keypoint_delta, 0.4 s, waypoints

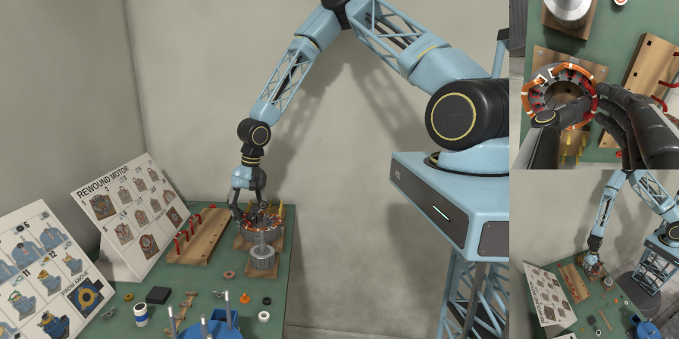R -50 439 904, -15 99 0, -99 -15 -7, 12, tips 0 -19 176, 30 11 178, 0 17 179, -30 12 177. Base. Camera 1292, -1 30 95, 100 4 0

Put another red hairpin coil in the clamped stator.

R500500500508501500493499499t500495500i500509500m500504500r500509501
